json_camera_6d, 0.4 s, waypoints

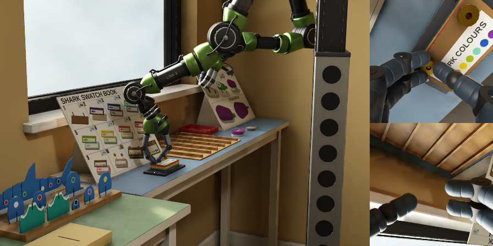R 63 -147 2340, -53 84 10, 21 24 -95, 27, tips 0 -22 129, 12 21 130, -12 22 130. L -97 119 1954, -1 98 17, 100 0 2, 4, tips 0 10 144, 12 -10 146, -12 -11 146. Base. Camera 1270, 0 -98 -18
{"right": {"position": [0.063, -0.147, 2.340], "rotation": [0.825, 0.479, 0.299, 0.206, 0.238, -0.949], "gripper": 0.027, "thumb": [0.000, -0.022, 0.129], "index": [0.012, 0.021, 0.130], "middle": [-0.012, 0.022, 0.130]}, "left": {"position": [-0.097, 0.119, 1.954], "rotation": [-0.019, -0.174, 0.985, 1.000, 0.003, 0.020], "gripper": 0.004, "thumb": [0.000, 0.010, 0.144], "index": [0.012, -0.010, 0.146], "middle": [-0.012, -0.011, 0.146]}, "base": [0.000, 0.000, 0.000]}

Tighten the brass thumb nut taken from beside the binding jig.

{"right": {"position": [0.062, -0.147, 2.340], "rotation": [0.825, 0.479, 0.299, 0.206, 0.238, -0.949], "gripper": 0.027, "thumb": [0.000, -0.023, 0.129], "index": [0.012, 0.022, 0.130], "middle": [-0.012, 0.022, 0.130]}, "left": {"position": [-0.097, 0.121, 1.953], "rotation": [0.169, -0.173, 0.970, 0.986, 0.035, -0.166], "gripper": 0.000, "thumb": [0.000, -0.006, 0.136], "index": [0.012, 0.007, 0.138], "middle": [-0.012, 0.006, 0.138]}, "base": [0.000, 0.000, 0.000]}
